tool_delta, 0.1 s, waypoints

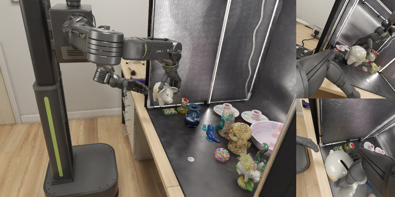R 92 400 834, -29 94 -18, 63 33 70, 67, tips 13 0 105, 18 81 105, 3 77 105, -11 73 102, -23 76 91. L -30 430 870, 52 29 -80, -84 0 -55, 81, tips 12 18 99, 18 -98 100, 3 -98 101, -11 -98 98, -24 -96 80. Camera 1322, 2 47 88, 100 -5 0

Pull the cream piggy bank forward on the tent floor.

R496514546500502503485t501534497i499477500m500490499r500500500l500500500 L500499500499499500500i501500500m500501501l500500500
